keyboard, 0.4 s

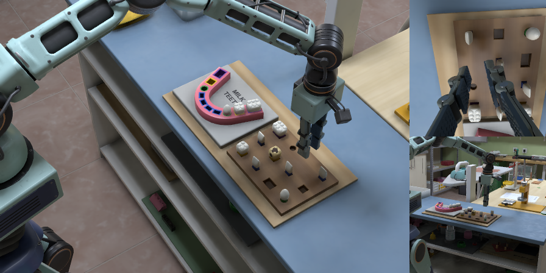R 206 1135 955, -1 100 0, -71 -1 -71, 24. Base. Camera 1239, -1 76 65, 100 2 0

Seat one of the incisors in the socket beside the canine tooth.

> d30 f14 s25 e11
